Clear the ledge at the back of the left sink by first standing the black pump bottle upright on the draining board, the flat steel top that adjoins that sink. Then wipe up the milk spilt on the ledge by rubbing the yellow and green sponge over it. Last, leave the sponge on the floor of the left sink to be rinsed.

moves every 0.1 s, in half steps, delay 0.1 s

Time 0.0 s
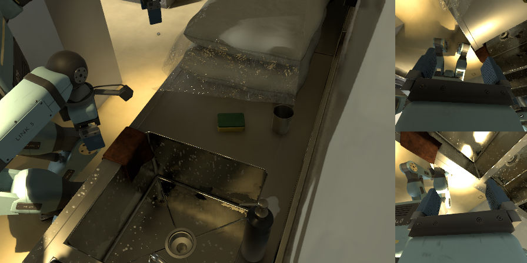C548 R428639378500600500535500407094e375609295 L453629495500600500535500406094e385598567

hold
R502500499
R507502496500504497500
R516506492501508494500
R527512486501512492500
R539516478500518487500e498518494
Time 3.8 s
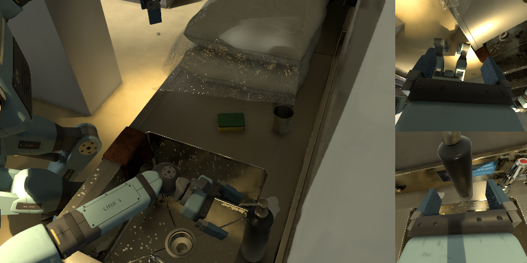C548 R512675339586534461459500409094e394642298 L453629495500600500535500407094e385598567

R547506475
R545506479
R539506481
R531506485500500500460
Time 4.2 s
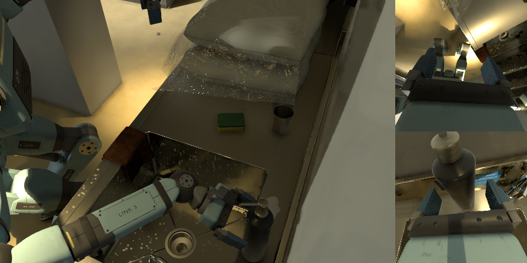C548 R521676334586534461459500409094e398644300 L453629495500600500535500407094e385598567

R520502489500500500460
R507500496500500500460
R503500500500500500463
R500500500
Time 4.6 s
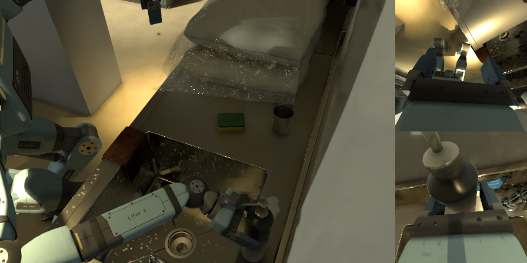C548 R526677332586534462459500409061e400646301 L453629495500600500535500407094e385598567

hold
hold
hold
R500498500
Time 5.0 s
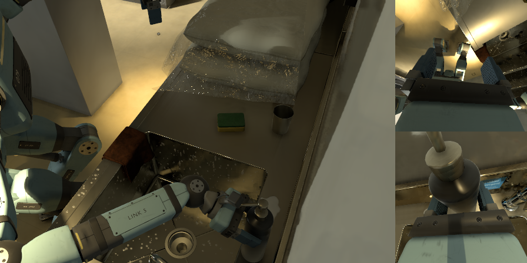C548 R526677332586534461459500409059e401646301 L453629495500600500535500407094e385598567

R500484503
R498468504
R496458508
R494462512
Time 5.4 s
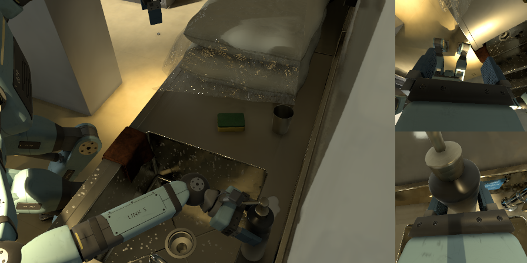C548 R526674332585535461459500409059e400645301 L453629495500600500535500406094e385598567

R495478509
hold
R500496500
hold
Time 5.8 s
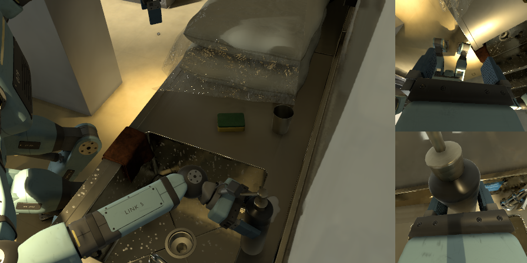C548 R525670334585535461459500409059e400645301 L453629495500600500535500407094e385598567

hold
hold
hold
R497494500
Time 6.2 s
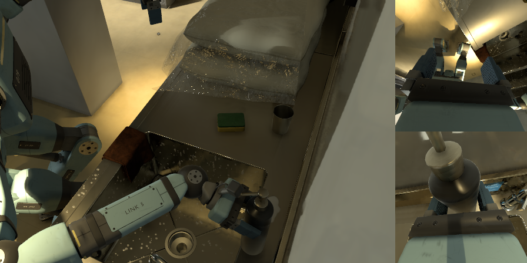C548 R526670334585535461459500409059e400645301 L453629495500600500535500407094e385598567

hold
R498496501
hold
hold
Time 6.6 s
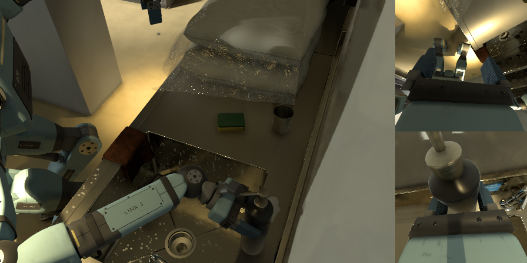C548 R525669334586535461459500409059e400645301 L453629495500600500535500407094e385598567

R486494521499494498500
R474490547499490498500
R461486573500486500500
R454486589500482500500
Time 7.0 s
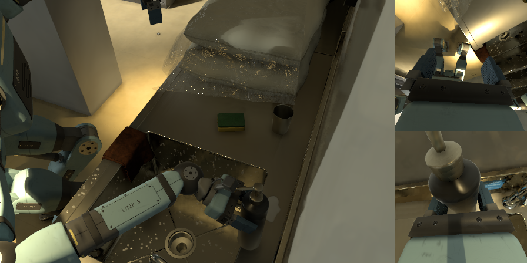C548 R523669339587534465463500407059e399644300 L453629495500600500535500407094e385598567

R454488599500478500500
R460490602500476500500
R465494609500472500500
R469498611499470498500
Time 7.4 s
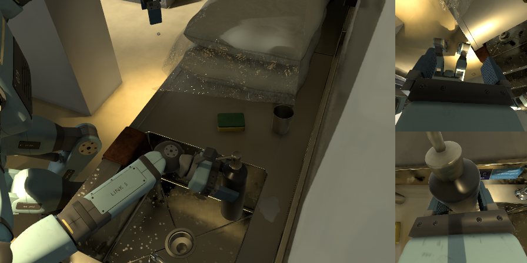C548 R513667360591535479478500403059e399644300 L453629495500600500535500406094e385598567

R472498611500468497500e524504514
R474498614502466499500
R474498614500466500500
R471500614500466500500
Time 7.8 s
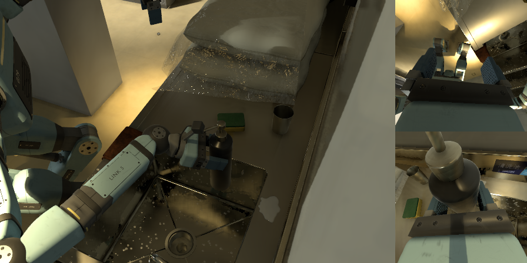C548 R506666384594534501501500400059e404646303 L453629495500600500535500406094e385598567

R473498612500466500500
R473498612500466500500
R472500611500466500500e541512534
R472500611500466500500e543512537
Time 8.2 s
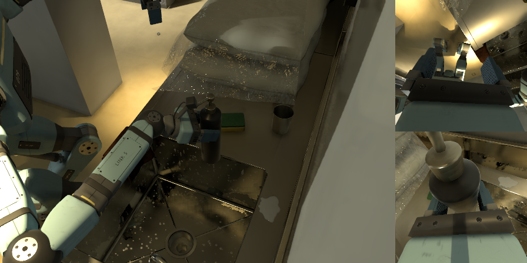C548 R500667409590534525527500404059e412650309 L453629495500600500535500406094e385598567

R470498612500466500500e544512539
R470500612500466500500e545514543
R472498611502466499500e545514546
R470498609502466499500e546510550
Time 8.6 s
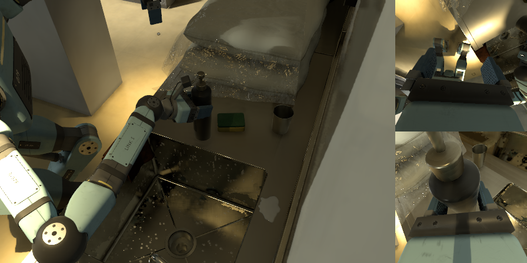C548 R494667434581535547551500414059e422653318 L453629495500600500535500407094e385597567

R470498609500466500500e547508555
R469498611500466500500e548506562
R469500608500468500500e545506561
R473506600500470500500e541504560
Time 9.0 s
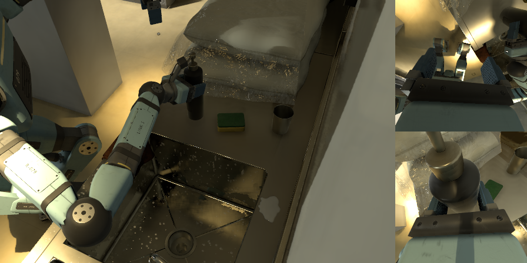C548 R487668458566534567571500430059e432655330 L453629495500600500535500406094e385598567

R478522575500478500500e529508548
R485534545500486500500e515516531
R492536519e504520515
R497530505e499518506
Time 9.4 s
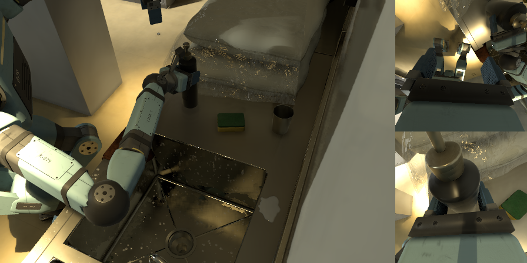C548 R482672475554535577582500443059e438657341 L453629496500600500535500407094e385597567

R500516500
hold
hold
R500502500500498500535
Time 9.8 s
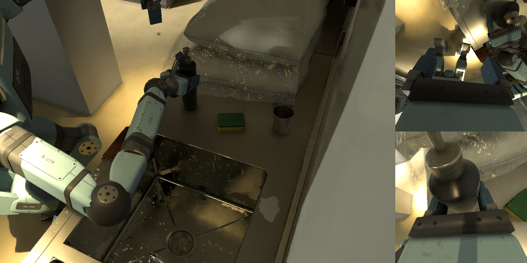C548 R482677476553534577582500443059e438660342 L453629495500600500535500407094e385598567

hold
R500504500
hold
hold
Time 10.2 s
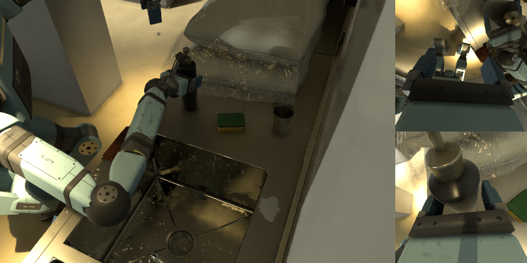C548 R482677476552534578583500444089e438660342 L453629495500600500535500406094e385598567

R497500497
R486496480497502503500
R473494457492502506500
R463492432488502510500
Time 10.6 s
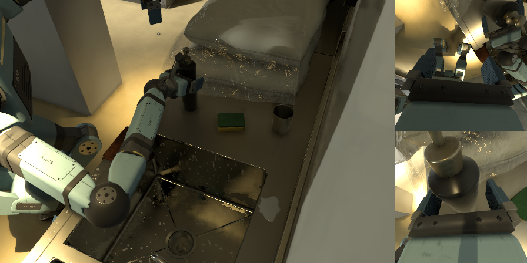C548 R481677474553536577583500444094e437659340 L453629495500600500535500406094e385598567

R465494413484504513500
R491500404483512514500e456452430
R524508400484520515500
R550514403485524517500
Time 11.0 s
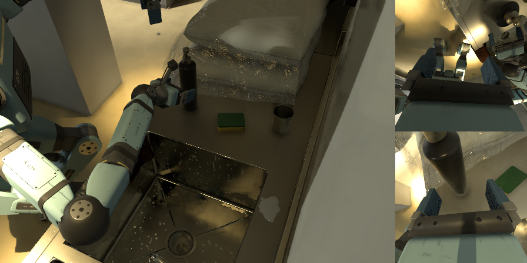C548 R475676456553548570580501440094e429650326 L453629495500600500536500407094e385598567

R561518407487526516500
R563518410487526516500
R563518410487528516500e483484483
R563518415487528516500e490482488
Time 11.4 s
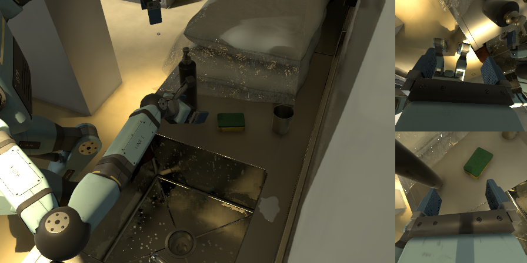C548 R487680436558561554567503425094e423646318 L453629495500600500535500406094e385598567

R560518428487528516500
R550518451487530519500
R542518479488530520500
R532518508491528523500
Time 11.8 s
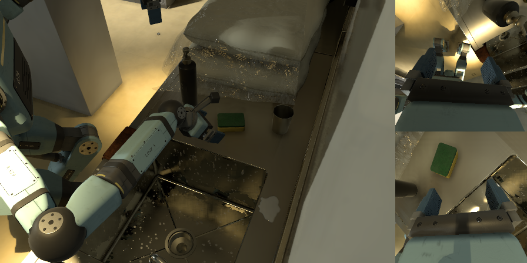C548 R501684420559573534548502412094e423644318 L453629495500600500535500406094e385598567

R522516531492528525500
R515516553492528525500
R509516565493526523500
R507514569495526525500
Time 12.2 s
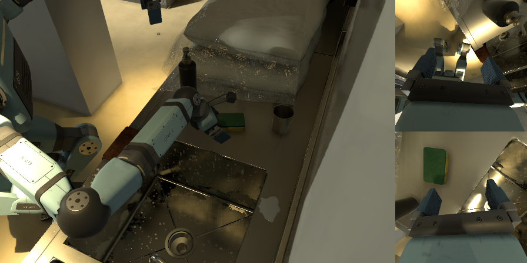C548 R506688428548586515525503403094e437645335 L453629495500600500535500406094e385598567

R507514569495526525500
R507514566493524523500
R506514562495524522500
R504510549497518518500e527498568
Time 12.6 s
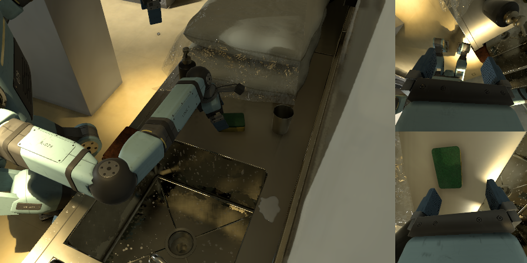C548 R507691441535594505508502400094e444645350 L453629495500600500535500407094e385598567

R501506533497512513500e517494546
R501502517
hold
hold
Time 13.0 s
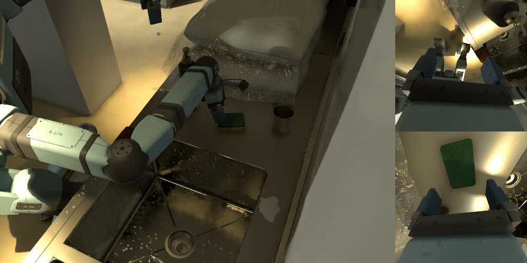C548 R508693449525597499498500400094e448645361 L453629495500600500535500407094e385598567

hold
hold
hold
R500502497
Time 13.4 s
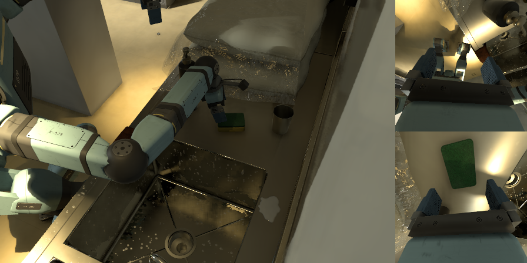C548 R508693449525597500498500400094e448645361 L453629495500600500536500407094e385598567

hold
R502502499
hold
R500500500
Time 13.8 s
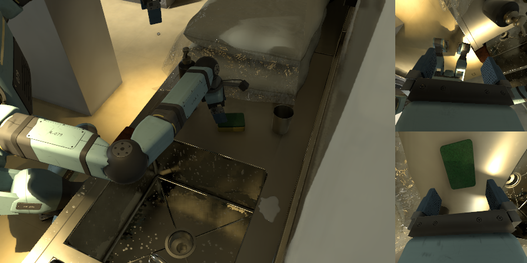C548 R508693448525597500498500400094e448645361 L453629495500600500535500407094e385598567

hold
R504506499
R514520499
R522530498
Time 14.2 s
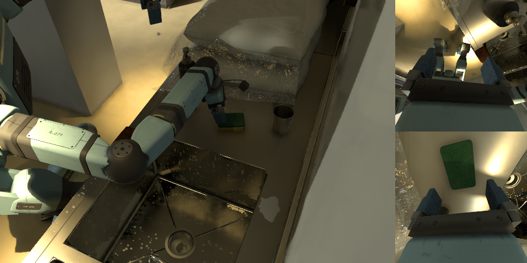C548 R508693448526597500498500400094e448645361 L453629495500600500535500407094e385598567

R523536497
R523538497500498500500
R524536498
R522532498
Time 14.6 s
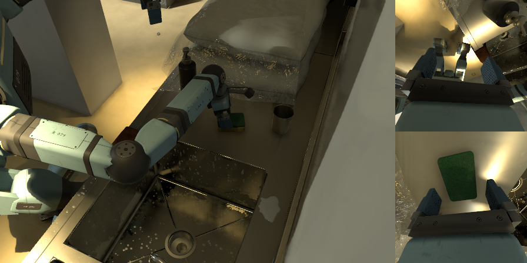C548 R513701448525597500498500400094e449649363 L453629495500600500535500407094e385598567

R519530498
R513520497500498500460
R504510499500498500460
R500504500500500500460
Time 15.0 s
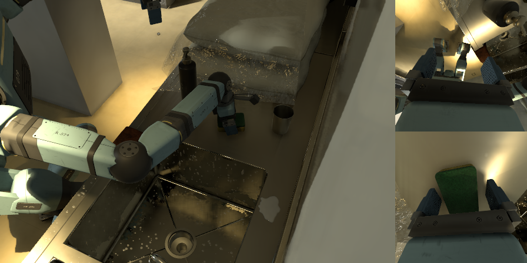C548 R518707447525597500499500400091e449652365 L453629495500600500535500406094e385598567

R500500500500500500474
hold
hold
hold
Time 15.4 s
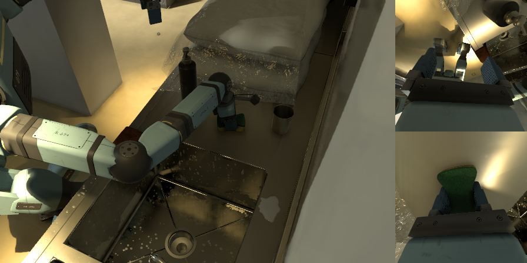C548 R518707447525597500500500400046e449652365 L453629495500600500535500407094e385598567

R500502500500500500496
R500494500
R500478500e502484499
R501466502
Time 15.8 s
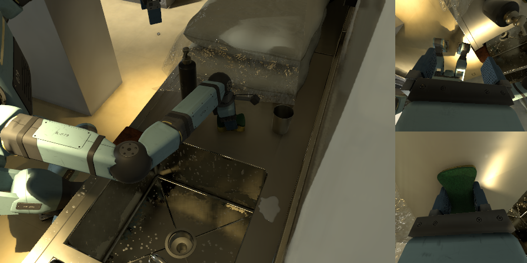C548 R518707447525597500500500400045e449652365 L453629495500600500535500407094e385598567

R501464502
R500476500
hold
hold
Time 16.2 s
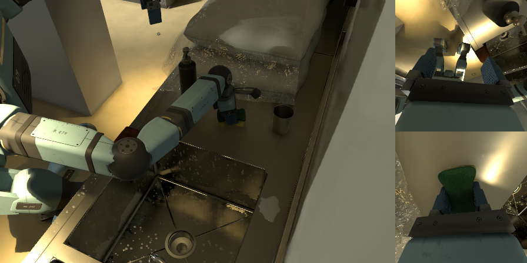C548 R518700447525597500500500400045e449649365 L453629495500600500535500407094e385598567

hold
hold
hold
R498500501
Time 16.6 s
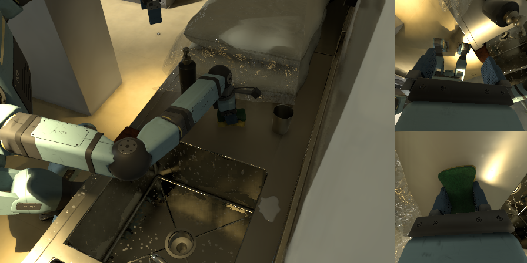C548 R518700447525597500500500400045e449649365 L453629495500600500535500407094e385598567

hold
hold
hold
R509500480500504500500
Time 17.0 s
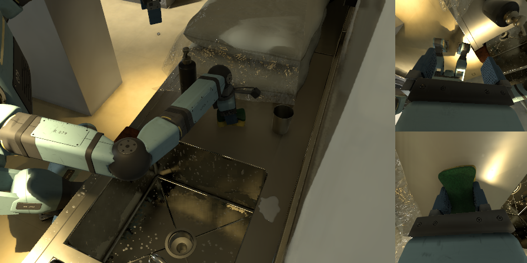C548 R518700447525597500500500400045e449649365 L453629495500600500535500407094e385598567

R517500458500508500500
R524500434500512500500
R530500419500516500500e488492460
R534500408500518500500
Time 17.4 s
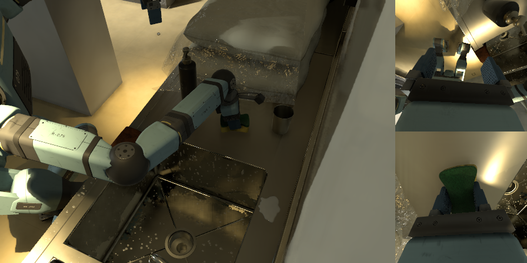C548 R521700439525597499494500400045e448649361 L453629495500600500535500406094e385598567

R535498407500518500500
R535498407500516500500
R534500405500516500500e486496467
R534500405499518498500e486496470
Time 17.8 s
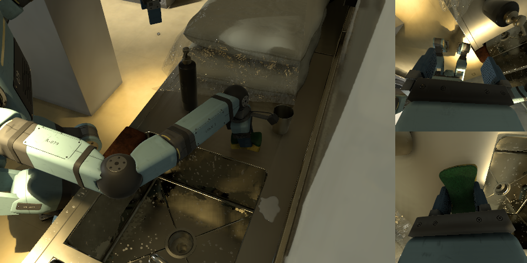C548 R529700419525597495481500402045e445648352 L453629495500600500535500406094e385598567

R535500407499518498500e487496474
R535502407500518500500e488498479
R534502408500518500500e492498484
R531508418500514500500
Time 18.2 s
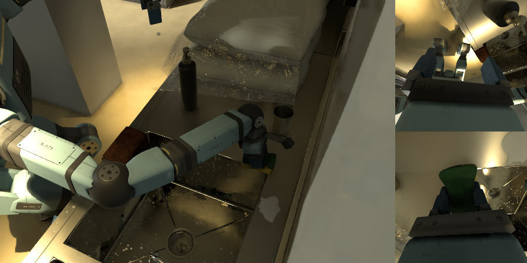C548 R537700398524597492468500405045e442647346 L453629495500600500535500407094e385597567

R529516428500512500500
R525524449
R518530468499504498500
R513530481
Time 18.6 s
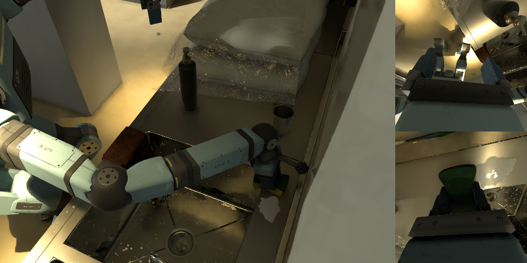C548 R543703382523597490459500409045e442649346 L453629495500600500535500407094e385597567

R510526487
R505516493
hold
R502508499
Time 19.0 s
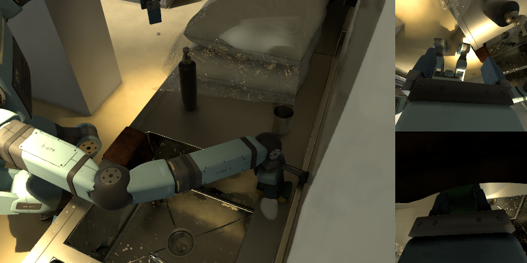C548 R545708379524597490459500409045e442651347 L453629496500600500535500406094e385597567

hold
R498506494
R486506467
R474506439
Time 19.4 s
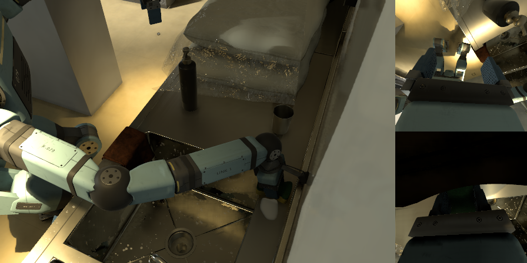C548 R545708379524597490459500409045e442651346 L453629496500600500535500406094e385598567

R467506424e465494438
R464506424e464492439
R464506424e459492440
R471506436
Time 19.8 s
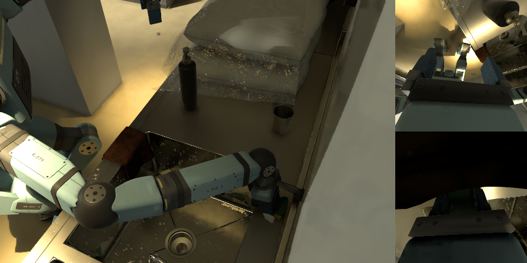C548 R539708364524597490459501409045e435650334 L453629496500600500535500407094e385598567

R500506497
R530506566
R545506603
R542506592
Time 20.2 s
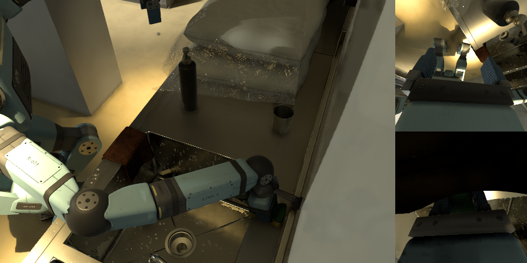C548 R539708363523597490458500409045e435650334 L453628495500600500535500406094e385598567

R507504518
R470504442e470492447
R455506400e447488419
R458506410 L500500497
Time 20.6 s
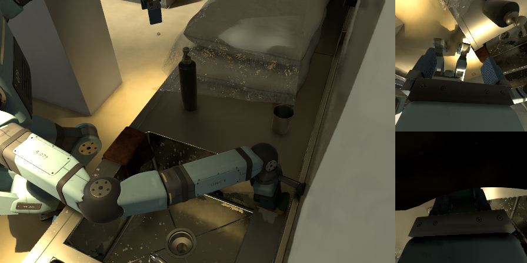C548 R541708368524597489459500409045e437650337 L453629496500600500536500407094e385598567

R490506482
R528506560 L502502499
R546506601
R543506594
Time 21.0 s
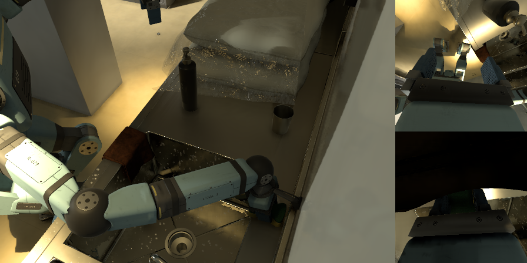C548 R539708363523597490458500409045e435650334 L453629495500600500535500406094e385598567

R508504522500498500500
R474504446e471494452 L502500499
R457506406e455492426
R453506401e451492427 L500500497
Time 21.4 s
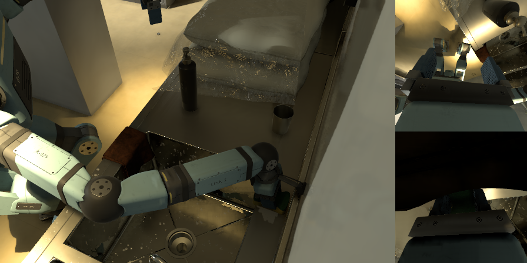C548 R540708366524597490459500409045e435650333 L453629495500600500536500407094e385598567

R454506403e450494432
R458506410e452492441 L502500499
R472506443
R489504478
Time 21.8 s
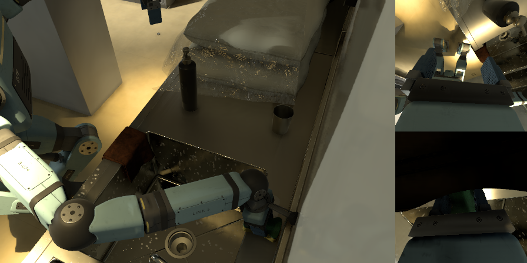C548 R532708348524597490459501409045e427649323 L453629495500600500535500407094e385598567

hold
R499506498
R497502500
R487488506
